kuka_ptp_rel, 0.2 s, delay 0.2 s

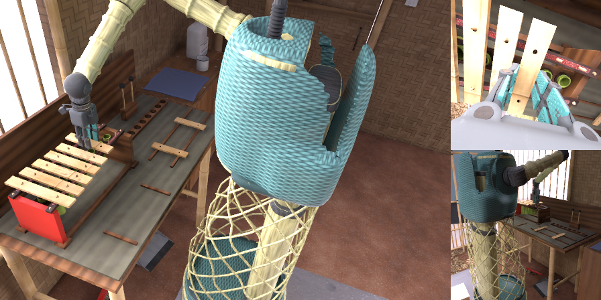R joints 111 6 54 101 108 55 86, 648 147 230, 0 -1 -100, -6 -100 1, 35. Torso joints 829. Base. Camera -58 1007 1084, 16 -75 -64, -95 -28 10

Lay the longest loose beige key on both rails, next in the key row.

PTP_REL {A1 -0.42, A2 -0.20, A3 -0.35, A4 -0.16, A5 -0.40, A6 -0.40, A7 0.19}
GRIP(27.6)
